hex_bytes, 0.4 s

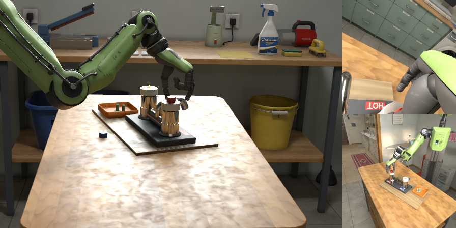R 35 407 1558, 0 100 0, 100 0 -9, 25, tips 15 18 125, 15 73 125, 6 43 74, -10 40 66. Base. Camera 547, 1 28 96, 100 -4 0

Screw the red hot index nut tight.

7256F57FF8067FF88CC547EB7F47FF800800800800800800800800800800800804
